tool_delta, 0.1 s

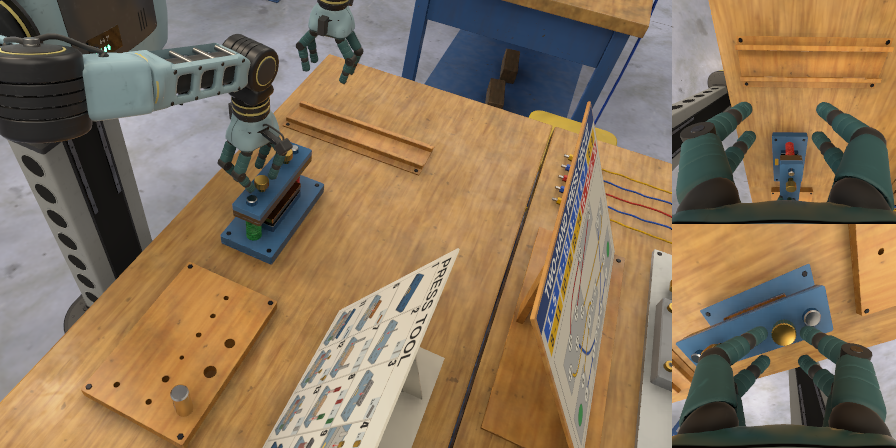R -96 665 704, 0 100 0, -71 0 -70, 33, tips 18 -25 131, 19 25 131, -19 24 131, -19 -24 131. L 29 612 975, 0 100 0, 91 0 -42, 66, tips 19 41 131, 19 -41 131, -19 -41 131, -19 41 131. Camera 803, 5 74 67, 100 -7 0

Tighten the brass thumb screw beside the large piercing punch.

R504512500500500417500i500501500m500500500r500500500 L500500500500500500501t500501500i500500500m500500500r500500500
